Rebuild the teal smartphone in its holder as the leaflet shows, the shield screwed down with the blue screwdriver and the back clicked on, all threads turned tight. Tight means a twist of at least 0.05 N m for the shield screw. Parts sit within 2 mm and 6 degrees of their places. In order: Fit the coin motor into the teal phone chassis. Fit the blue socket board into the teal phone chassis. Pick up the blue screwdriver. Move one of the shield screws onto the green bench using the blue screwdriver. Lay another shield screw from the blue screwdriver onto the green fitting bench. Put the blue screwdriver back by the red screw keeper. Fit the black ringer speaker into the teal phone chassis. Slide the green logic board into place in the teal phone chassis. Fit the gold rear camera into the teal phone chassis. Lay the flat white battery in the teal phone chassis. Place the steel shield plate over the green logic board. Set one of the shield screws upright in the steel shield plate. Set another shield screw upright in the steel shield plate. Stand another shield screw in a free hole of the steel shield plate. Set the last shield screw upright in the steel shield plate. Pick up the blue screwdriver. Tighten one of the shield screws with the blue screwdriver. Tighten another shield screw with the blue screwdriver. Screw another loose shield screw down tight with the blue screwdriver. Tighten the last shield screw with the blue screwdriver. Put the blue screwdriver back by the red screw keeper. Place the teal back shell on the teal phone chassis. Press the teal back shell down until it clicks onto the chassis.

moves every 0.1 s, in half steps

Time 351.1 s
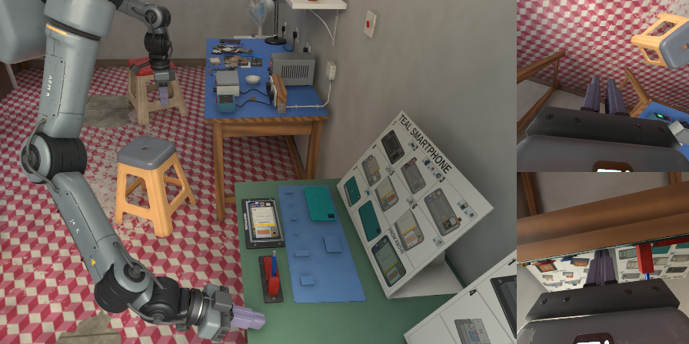C535 R508679365590544509490500599001e404605404 L420651566500600500469500595015e355554580

R500500500500500500512
hold
hold
hold
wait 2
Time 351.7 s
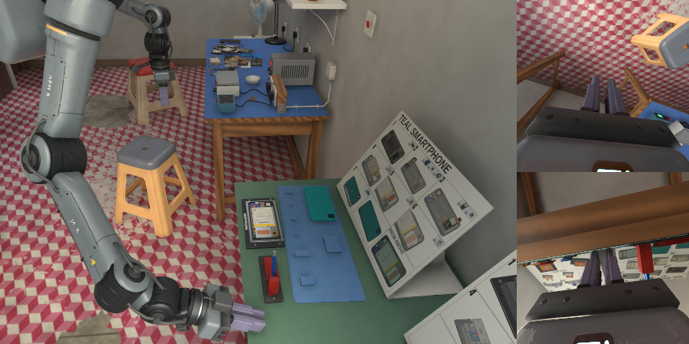C535 R508679365590544509490500599013e404605404 L420651566500600500469500595015e355554580

hold
hold
hold
hold
